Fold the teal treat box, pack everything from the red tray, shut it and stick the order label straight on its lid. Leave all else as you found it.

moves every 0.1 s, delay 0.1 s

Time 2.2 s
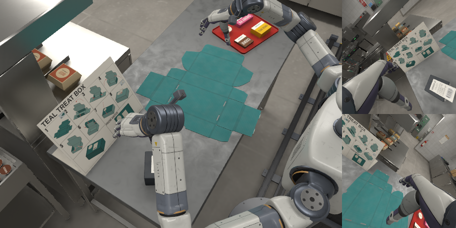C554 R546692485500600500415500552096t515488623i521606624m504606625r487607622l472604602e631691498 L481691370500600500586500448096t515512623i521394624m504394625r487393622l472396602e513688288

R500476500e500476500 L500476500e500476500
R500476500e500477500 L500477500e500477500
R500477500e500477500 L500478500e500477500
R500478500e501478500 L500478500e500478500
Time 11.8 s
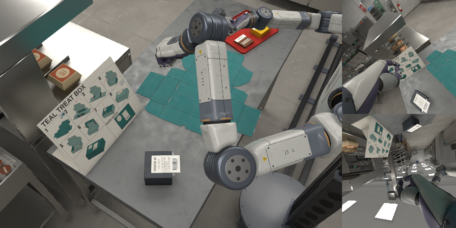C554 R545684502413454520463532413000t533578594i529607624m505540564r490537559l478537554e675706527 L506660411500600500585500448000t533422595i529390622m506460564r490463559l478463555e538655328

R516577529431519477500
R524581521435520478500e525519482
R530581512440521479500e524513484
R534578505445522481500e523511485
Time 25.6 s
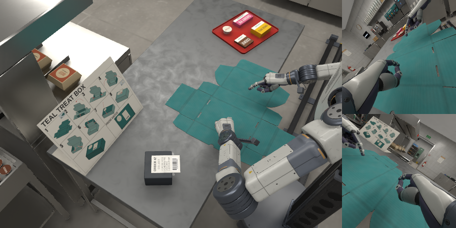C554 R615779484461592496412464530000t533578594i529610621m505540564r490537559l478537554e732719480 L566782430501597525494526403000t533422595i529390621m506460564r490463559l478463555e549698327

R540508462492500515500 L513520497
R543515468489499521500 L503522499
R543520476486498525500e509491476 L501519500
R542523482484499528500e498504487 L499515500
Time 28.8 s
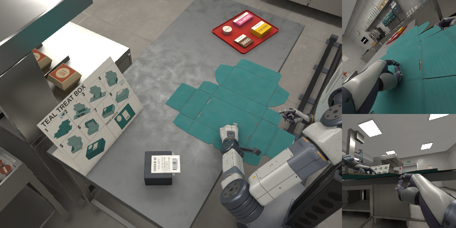C554 R639809462413535466452429552000t533578594i529610621m505540564r490537559l478537554e715735458 L571793430505595530489530405000t533422594i529388620m506460564r490463559l478463555e555707327

R465496509
R471493507500500500500 Li498525506
R480487505 Li498525506
R489479503 Li497526506
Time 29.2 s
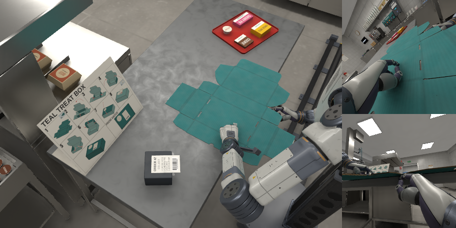C554 R625806465413535466452429552000t533578594i529610621m505540564r490537559l478537554e711737459 L571793430505595530489530405000t533422594i529389621m506460564r490463559l478463555e555707327

R494473499
R494470495
R491471490
R488473485
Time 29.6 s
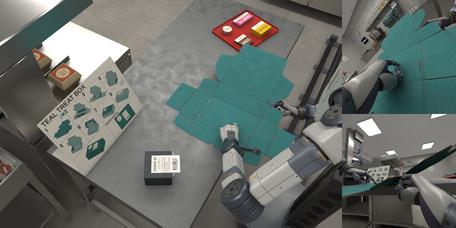C554 R623796464413536466451430552000t533578594i526604623m505540564r490537559l478537554e719733458 L572793430505595530489530405000t533422594i528390621m506460564r490463559l478463555e555707327

R486477481502499500500i504506498
R484482478503499499500 Li498525506
R484487478506497497500i505508498
R485492480510494494500i506509497
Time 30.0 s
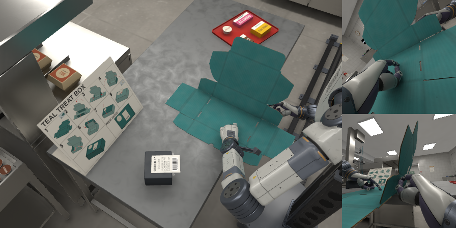C554 R618787457413538467450429550000t533578594i525606623m505540564r490537559l478537554e725730454 L572792430505595530489531405000t533422594i528390622m506460564r490463559l478463555e555707327

R487498483514493492500i506507497
R488503485516492490500i506505497
R490506487515493491500i505502499
R491507489513494492500i505500500 Li499524505
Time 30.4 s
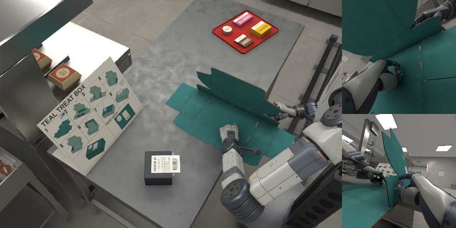C554 R614787450422553468438428531000t533578594i529616619m505540564r490537559l478537554e727728455 L572792430505595530489531405000t533422594i528390622m506460564r490463559l478463555e555707327

R493506492509495494500i504499500
Ri502496501
hold
Rt499500501i500494503
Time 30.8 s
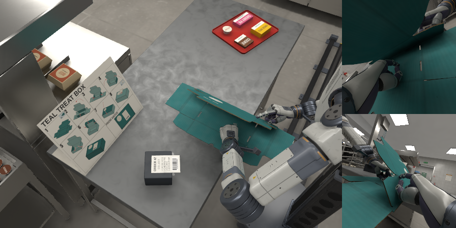C554 R612789448427561470433429520000t533578594i532616618m505540564r490537559l478537554e727728457 L571792430505595530489531405000t533422594i529391622m506460564r490463559l478463555e555707327

R499502500i499493503 Li498524504
R501500501498501501500i499492504
R505498504494503503500i499494503
R509497508489506506500i499494503
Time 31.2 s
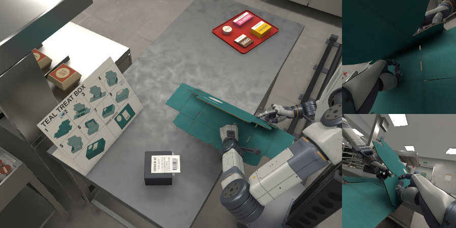C554 R613788448425559469434428522000t532578595i531612620m505540564r490537559l478537554e727728457 L571793430505595530490531405000t533422594i529391621m506460564r490463559l478463555e555707327

R511497512484508510500i498495502
R513500517482508511500t501500500i498495501e494504490
R515506523485507510500i499498500e492505496
R517510521490505507500i499499500
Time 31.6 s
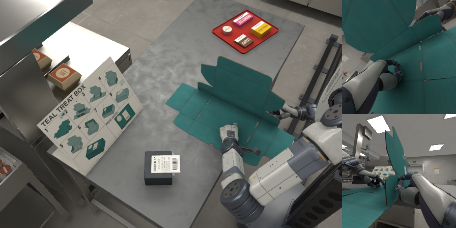C554 R618787454415541466447428545000t533578595i529607622m505540564r490537559l478537554e726728453 L571793430505595530490530405000t533422594i529391621m506460564r490463559l478463555e555707327

R519511516i500501500
R525510508i500502500 Li497524505
R534509500500499499500i500502499
R539507492503494499500 L500508496
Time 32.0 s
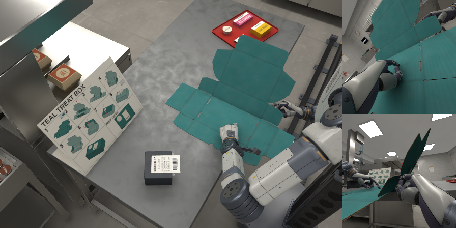C554 R627791459413535466452429551000t533578595i529609622m505540564r490537559l478537554e725729455 L572793430505595530489531405000t533422594i529391621m506460564r490463559l478463555e555707327

R539503487508487499500 L500502498
R535499484511482498500i500501500 L500491500i498524505
R530496482512480497500 L499479499
R519493480511480495500 L497474501497499501500i498517502e483476504
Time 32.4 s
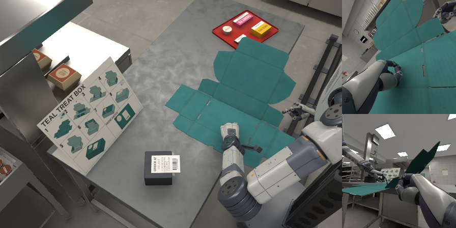C554 R644792453421542455442425532000t533578595i529610621m505540564r490537559l478537554e732723461 L572789430504596527490528404000t533422594i527408626m506460564r490463559l478463555e553705328

R505492478511482491500 L494476506498498501500i501495500
R490490474512483486500 L488484513499496500500i502484498
R476487471513484481500 L481492522499494500500i502484497
R472486471513486481500 L476497526499492500500i501488497
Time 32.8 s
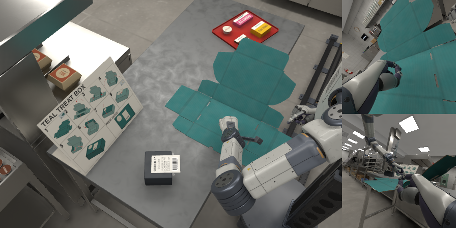C554 R645789443443561445426433502000t533578595i529610621m505540564r490537559l478537554e739715472 L568781434502597525494526404000t533423595i528403625m506460564r490463559l478463555e548698329

R477488478511489485500 L477499524499492500500i501490497
R481490482508491488500e482500539 L480499522499493500500
R481490482507492489500e472503545 L482499521499494500500
R481490483507493490500 L481499521500493500500
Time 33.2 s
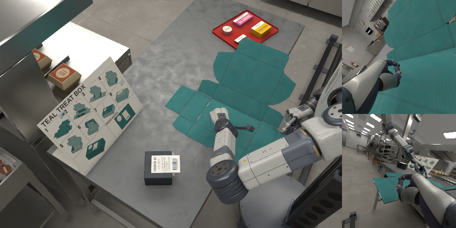C554 R637785433467579449415451480000t533578595i529610621m505540564r490537559l478537554e735712488 L558780444500597524504524403000t533422595i529391622m506460564r490463559l478463555e545698337

R482491488507495491500 L478500523500492500500
R482493491507497491500 L477500526499492500500
R482493492506498491500e445503537 L475499528499492500500
R482494496507503491500e460506519 L471498534499490500500
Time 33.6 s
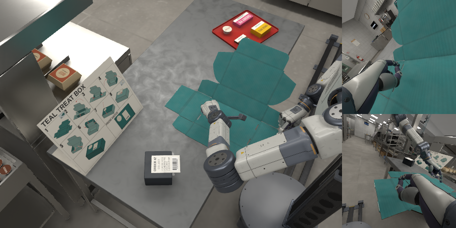C554 R629781428481588456411466470000t533578595i529610621m505540564r490537559l478537554e714714509 L549780454498597523515523404000t533422595i529391622m506460564r490463559l478463555e543699346

R479495502508509492500 L464498541499487500500
R474496512508519494500 L461497546499486501500e500500547
R469497522509528496500 L460497546499486501500e502498550
R464498528510535497500 L467499543499488500500
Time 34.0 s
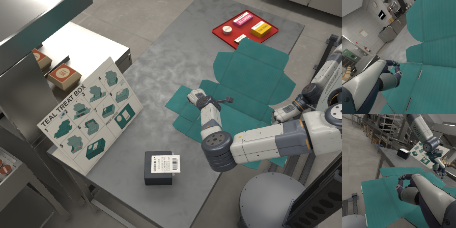C554 R619780431483594470404478485000t533578595i529610621m505540564r490537559l478537554e703718512 L533779471494598520532521408000t533422595i529391622m506460564r490463559l478463555e542700362

R459499530511538498500e494534457 L477502536499490500500
R455500530511539498500e481538450 L491508531500493501500
R451501530512539498500e469539445 L503515529500496501500
R454503527511535498500e462534446 L510517524
